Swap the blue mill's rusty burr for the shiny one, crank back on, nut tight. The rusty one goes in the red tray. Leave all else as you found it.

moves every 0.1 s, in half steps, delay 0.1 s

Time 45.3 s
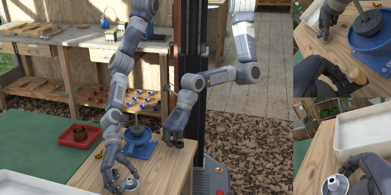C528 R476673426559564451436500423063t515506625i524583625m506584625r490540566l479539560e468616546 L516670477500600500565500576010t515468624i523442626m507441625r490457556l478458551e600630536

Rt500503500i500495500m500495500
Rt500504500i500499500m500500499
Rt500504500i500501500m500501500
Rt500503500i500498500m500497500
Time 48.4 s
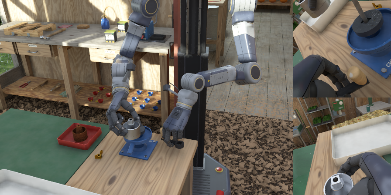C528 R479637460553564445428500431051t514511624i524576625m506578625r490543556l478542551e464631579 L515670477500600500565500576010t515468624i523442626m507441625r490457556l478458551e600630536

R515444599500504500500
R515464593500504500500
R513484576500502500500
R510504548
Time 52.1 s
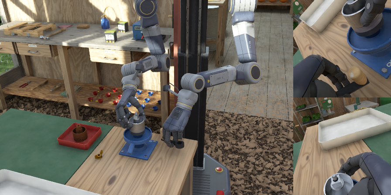C528 R482650483547566442422500437051t514511624i523577625m506578625r490543556l478542551e510638599 L515670477500600500565500576010t515468624i523442626m506442625r490457556l478458551e600630536

R497488512t500499500i500501500m500501500
R492480516t500498500i500502500m500502500
R478462527t500497500i500502500m500503500
R469454531499498502500t500496500i500503500m500504500
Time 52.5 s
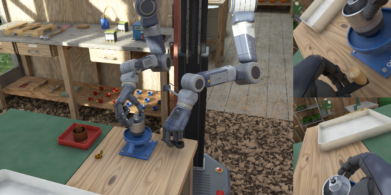C528 R481647485547566442422500437055t514510624i523580626m506580626r490543556l478542551e511638599 L516670477500600500565500576010t515468624i523442626m506442625r490457556l478458551e600630536

R468468521500488508500t500495500i500509500m500508500r500498503l501498502
R470490505502476515500t501497500l500499503 L499496502
R469506492502462523500r500498507l500498506 L496476509499498502500e502496492
R465514483503450530500i500501500r500500504 L491452520501494502500
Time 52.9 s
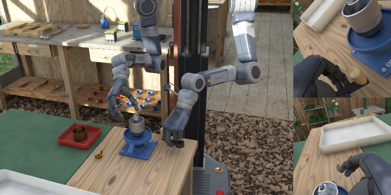C528 R474642488548571448431494428068t515505625i523588626m506588626r490541559l478540554e504639598 L516670477500600500565500576010t515468624i523442626m506442625r490457556l478458551e600630536

R464520478502446532500r500500503l500500503 L486426531501488502500
R467524477502446533500r500500502l501500502 L477406540501484502500
R467524477500446533500e381468473 L470396542503482503500
R467524475500446533500r500500502e389458467 L461398539503482503500
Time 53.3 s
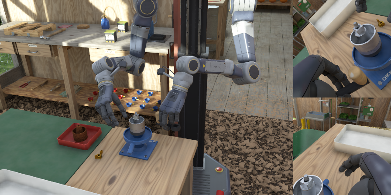C528 R466648484546584470469484406069t515505625i523588626m506588626r490541564l479539558e478637594 L511653484498600501557501582010t515468624i523442626m506442625r490457556l478458551e598628534

R467524475502448533500r500500502l500500501e403454458 L440414526503480503500
R469524475502448533500 L416434511503480503500
R469524475502446533500r500499501 L400456497503480503500
R469524477500446533500 L394474487503482505500t501482494m500506497
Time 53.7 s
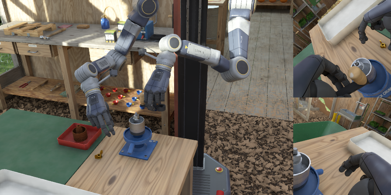C528 R458654479532594488513483402069t515505625i523588626m506588626r490541566l479539559e456627585 L496636489495600503544500590010t515468624i523443626m506442625r490457556l478458551e583620524

R471524478500446533500 L407486486503486505500
R473524478502448533500 L429492488501488502500
R478526482502450532500 L459508491499492502500
R483530485501454529500 L483522495
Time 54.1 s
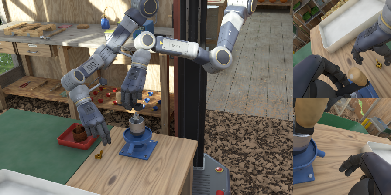C528 R450660474511599499553493416069t515505625i523588626m506588626r490540566l479539559e446616572 L476634486494600504534498594010t514468624i523443625m507441625r490457556l478458551e564608522

R490536491499472518500 L498528499e502502501
R495540497 L501524502499500502500t503482494i498511496m499508497
R498526501 L503514503
R499508504
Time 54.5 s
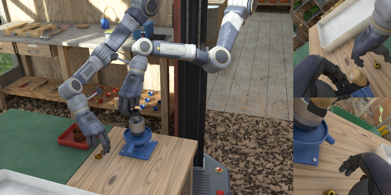C528 R447669472500600501568500426069t515505625i523588626m506588626r490540566l479539559e446612563 L475639485493600504533498594010t514468624i523443626m506441625r490457556l478458551e563607523

hold
hold
hold
hold
R504498499 L504498501
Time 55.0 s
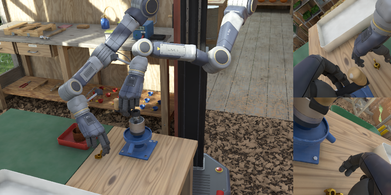C528 R446669472500600500567500426069t515505625i523588626m506588626r490540566l479539559e446612563 L475640485493600504533499594010t514468624i523442626m506441625r490457556l478458551e563608523

R504498499
L504496501
R504498501
hold
Lt504482494
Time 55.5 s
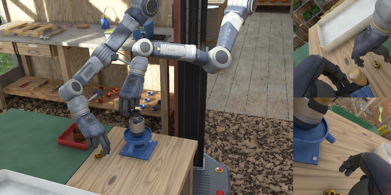C528 R447669472500600500567500426069t515505625i523588626m506588626r490540566l479539559e446612563 L475640485493600504533499594010t514468624i523442626m506441625r490457556l478458551e564608523

R499506502500496500500t500508500i500494500m500492500 L503500503500498500500
R495520503500492500500t500512500i500490500m500488500 L503502503498494499500
R495526503499492502500t500511500i500490500m500488500 L501504502499490498500
R497524503t500510500i500489500m500489500 L500504500501490498500
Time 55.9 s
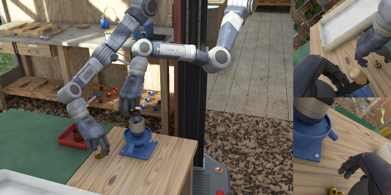C528 R446673472500600500570500429051t515514625i523581626m506579626r490540566l479539559e447611561 L475640485493600503530499595010t515468624i523442626m506442625r490457556l478458551e563608523

R499520502t500508500i500495500m500494500 L502502501500496500500
R501520502t500502500i500494500m500496500 L507500504499508502500
R503514503t500503500 L506500508499512502500
Rt500504499i500495499m500497499
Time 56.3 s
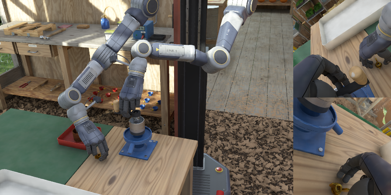C528 R445678472500600500571500429035t515521625i523572626m506571626r490540566l479539559e448612559 L475641485493600503531499595010t515468624i523442626m506442625r490457556l478458551e563608524

R503500503500500500500t501511498i500493498m500495498r500500497l500500498 L501500502500498500500
Rt500501500i500500499m501501500r499500500l501500500 L499500498500490500500
Rt500497501r500500501l500500501 L499500498500490500500
Ri500503501m500503501 L502500501500498500500
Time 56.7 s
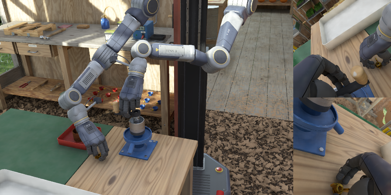C528 R445678472500600500571500429026t516527624i523568625m506569625r490540565l479539559e449612559 L475641485493600503528499596010t515468624i523442626m506442625r490457556l478458551e562608524

Rt499495501 L505500503500504500500
Rt499495500
hold
hold
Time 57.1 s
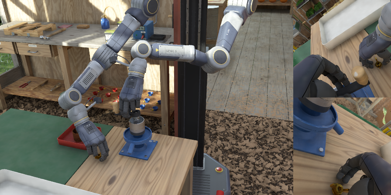C528 R446678472500600500571500429032t515523624i523570625m506570625r490540566l478539560e449612559 L475642485494600503530499596010t515468624i523442626m506442625r490457556l478458551e562608524

hold
Rt500501500 L506494500505504514500t501481493m500506497
Rt500502500 L508488500508506523500
Rt500502500 L508486500506504518500
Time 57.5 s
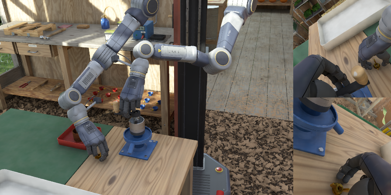C528 R445678472500600500571500429034t515521624i523570625m506571625r490540566l478539560e449612559 L475641485487599506531498595010t515468624i523442626m506442625r490457556l478458551e564609524

Rt500502500 L504488501
Rt500502500m501500500
Ri500501500 L501496502t503482494i498512495
hold
